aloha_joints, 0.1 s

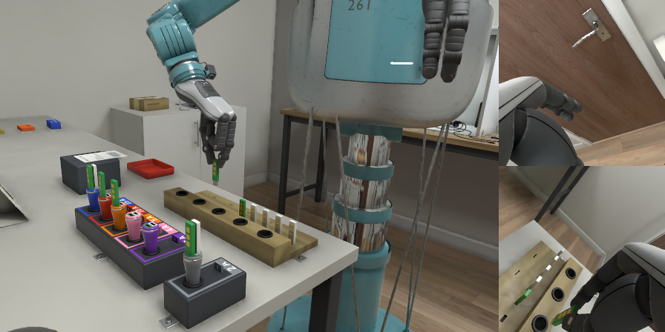R joints 20 59 -40 112 74 -52 -35, 371 -230 135, 0 0 -100, 40 92 0, 1, tips 15 36 124, 16 58 126, 7 45 63. L joints 72 31 -72 121 38 -98 77, 464 92 310, 0 0 -100, -100 0 0, 96, tips 15 12 123, 21 -106 124, 4 -106 125. Torso joints 361. Base. Camera 947 70 313, -89 -36 -28, -39 92 4
[1.256, 0.548, -1.252, 2.107, 0.672, -1.716, 1.338, 1.00, 0.015, 0.012, 0.123, 0.021, -0.106, 0.124, 0.004, -0.106, 0.125, 0.348, 1.022, -0.690, 1.962, 1.292, -0.905, -0.616, 0.01, 0.015, 0.036, 0.124, 0.016, 0.058, 0.126, 0.007, 0.045, 0.063, 0.361, 0.000, 0.000, 0.000]

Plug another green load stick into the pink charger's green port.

[1.256, 0.548, -1.251, 2.106, 0.672, -1.716, 1.338, 1.00, 0.015, 0.012, 0.123, 0.021, -0.106, 0.124, 0.004, -0.106, 0.125, 0.491, 0.953, -0.680, 1.798, 1.383, -1.009, -0.710, 0.00, 0.016, 0.048, 0.120, 0.018, 0.048, 0.122, 0.007, 0.045, 0.063, 0.361, 0.000, 0.000, 0.000]
